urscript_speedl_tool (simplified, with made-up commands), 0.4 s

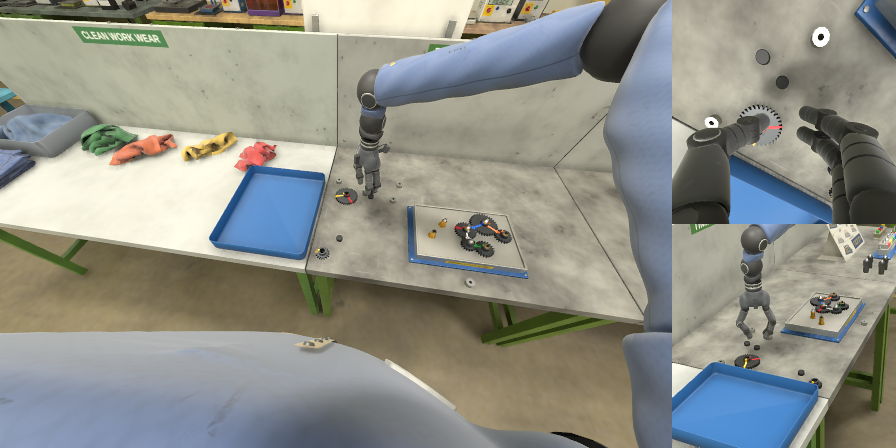R 107 620 631, 0 100 0, 39 0 -92, 37, tips 0 -30 177, 15 29 178, -15 29 178. Base. Camera 706, 0 81 58, 100 0 0

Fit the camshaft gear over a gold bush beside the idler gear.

speedl(in_tool([-0.111, -0.116, 0.082, 0.01, -0.01, -0.22]), a=5)
rq_move(194)
set_thumb([0.000, 0.000, 0.000])
set_index([0.000, 0.000, 0.000])
set_middle([0.000, 0.000, 0.000])
set_base([0.000, 0.000, -0.003])
